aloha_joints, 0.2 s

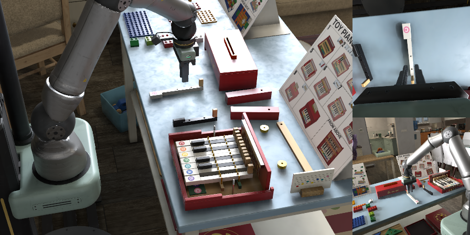R joints -4 25 32 107 -17 52 44, 455 241 63, 0 0 -100, -1 100 0, 18. Torso joints 356. Base. Camera 122 -1170 1059, 17 76 -63, 98 -22 -1
[-0.073, 0.438, 0.565, 1.872, -0.296, 0.914, 0.770, 0.16, 0.356, 0.000, 0.000, 0.000]

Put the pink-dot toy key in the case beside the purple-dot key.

[-0.081, 0.455, 0.556, 1.881, -0.308, 0.889, 0.779, 0.16, 0.356, 0.000, 0.000, 0.000]
